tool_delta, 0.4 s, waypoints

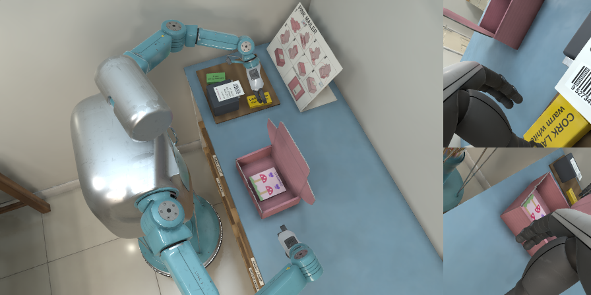R 180 1216 223, 25 97 -4, -40 14 90, 93, tips 15 -8 124, 21 101 125, 4 101 125. L 109 1276 879, 25 97 4, -24 2 97, 60, tips 16 -11 125, 21 -84 126, 4 -88 125. Base. Camera 1354, -4 90 44, 100 4 0

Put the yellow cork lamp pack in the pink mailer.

R500501500500500500499t500500500i500500500m500500500 L502501510499500500511t500507499i501494499m500498500 B500500500
